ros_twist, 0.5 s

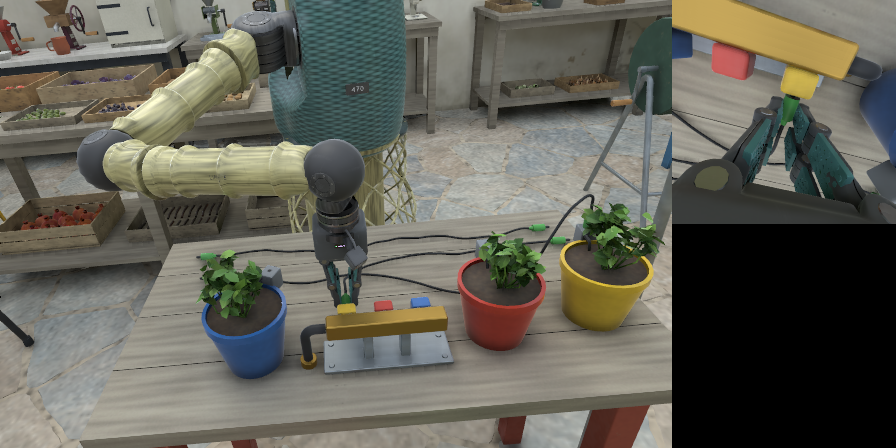R 739 -159 90, -8 1 -100, -15 -99 0, 14. Camera 1330 -245 588, -84 12 -52, 19 98 -8

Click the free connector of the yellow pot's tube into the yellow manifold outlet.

twist: {linear: {x: 0.008, y: 0.000, z: -0.002}, angular: {x: 0.00, y: 0.00, z: 0.00}}
gripper: {position: 0.000}
